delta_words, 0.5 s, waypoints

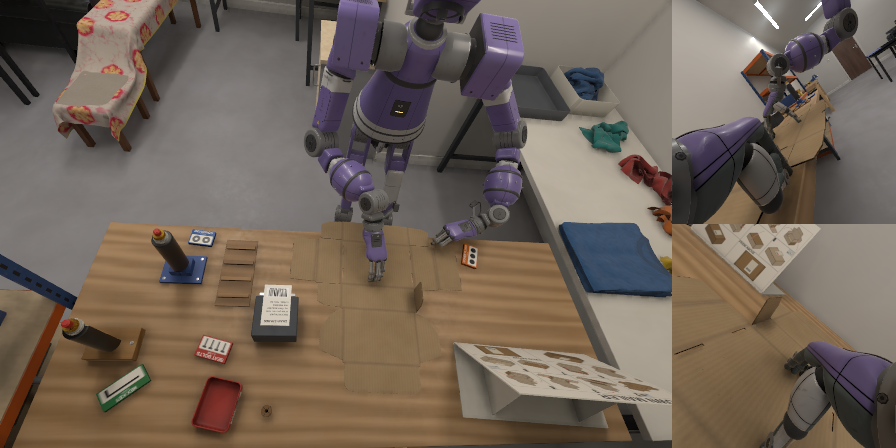R 236 923 441, 0 100 -3, 19 -3 -98, 96, tips 14 -13 122, 21 105 124, 5 107 125, -12 107 122. L 467 927 531, -47 86 -18, 81 51 30, 0, tips 21 -44 81, 18 -47 124, 6 -43 74, -10 -41 66. Base. Camera 937, 10 84 53, 99 -12 0

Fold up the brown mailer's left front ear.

R left 2 down 19 away 4 tipnear 1 cw 1 close 7t506505501i500500500m499496502r500500500 L left 15 up 7 away 1 tipaway 0t500500500i499499500m500500500r500500500 B500500500
